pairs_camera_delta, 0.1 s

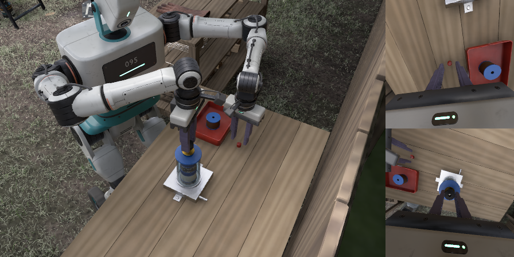R -13 42 1056, 0 67 74, -39 68 -62, 32. L 167 34 1279, 0 67 74, -85 -40 36, 38. Base. Camera 1819, 0 -67 -74

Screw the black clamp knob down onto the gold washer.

R: position x=+0 y=+3 z=+4 grip=-32 | base forward=+0 left=+0 turn_left=+0.0
